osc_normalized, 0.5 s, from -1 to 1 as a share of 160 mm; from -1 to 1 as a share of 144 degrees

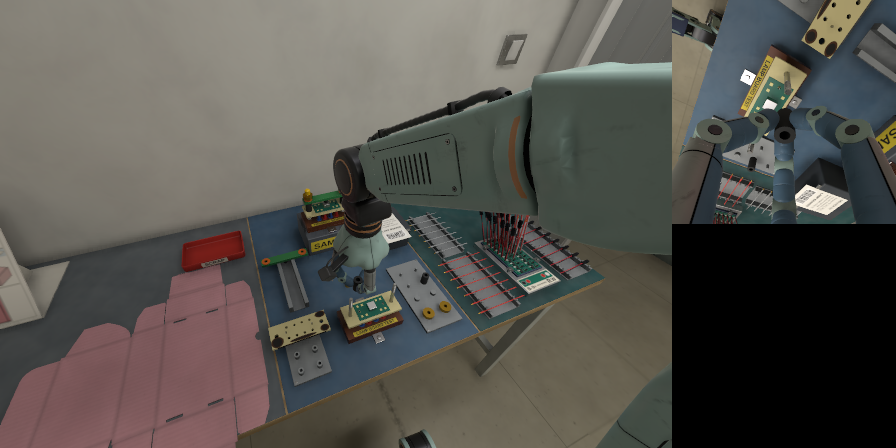R 352 30 169, 1 -1 -100, 100 1 1, 13, tips 0 -14 147, 13 7 147, -13 8 147. Base. Camera 61 181 611, 70 -26 -66, -34 -94 0

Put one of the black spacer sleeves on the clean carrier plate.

[-0.010, 0.059, -0.081, 0.000, 0.000, 0.000, 1.00, 0.000, -0.006, 0.000, 0.007, 0.011, 0.006, 0.000, 0.000, 0.000, 0.000, 0.000, 0.000]
